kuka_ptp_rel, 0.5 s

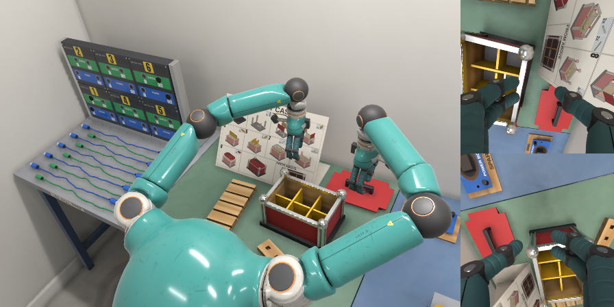R joints 140 79 -95 96 115 -95 -125, 509 -266 238, 0 0 -100, -98 18 0, 36, tips 0 -28 145, 12 25 146, -12 26 147. L joints 135 29 -82 53 -71 99 62, 580 -22 227, 0 0 -100, 99 12 0, 46, tips 0 32 146, 12 -31 147, -12 -31 147. Torso joints 387. Base. Camera -363 -465 1124, 60 46 -65, 52 -85 -12

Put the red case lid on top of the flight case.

R: PTP_REL {A1 -1.56, A2 -5.63, A3 -5.61, A4 -6.10, A5 -0.71, A6 6.87, A7 33.09}
R: GRIP(26.0)
R: SET_thumb({thumb_x 0.0, thumb_y 4.7, thumb_z -0.5})
R: SET_index({index_x 0.0, index_y -3.1, index_z -0.4})
R: SET_middle({middle_x 0.0, middle_y -3.3, middle_z -0.5})
L: PTP_REL {A1 -2.10, A2 13.99, A3 1.86, A4 7.93, A5 -1.62, A6 2.70, A7 -25.86}
L: GRIP(45.5)
